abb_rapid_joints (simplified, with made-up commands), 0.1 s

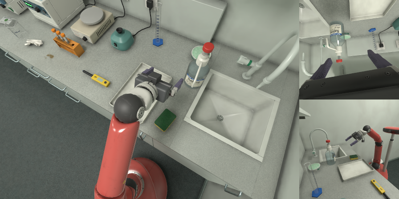R joints 17 -5 -14 65 -17 61 9, 428 -300 1095, 59 -64 -49, 69 72 -10, 110. Torso joints 181. Camera 155 -191 1560, 39 -6 -92, -24 -97 -4
MoveAbsJ [16.7,-5.3,-14.4,64.9,-16.9,61.3,8.6], v10, fine, tool0;
g_MoveTo 110.0;
Set_torso [180.7];

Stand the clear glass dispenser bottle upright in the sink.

MoveAbsJ [19.7,-3.2,-18.2,67.2,-16.3,48.3,11.3], v400, fine, tool0;
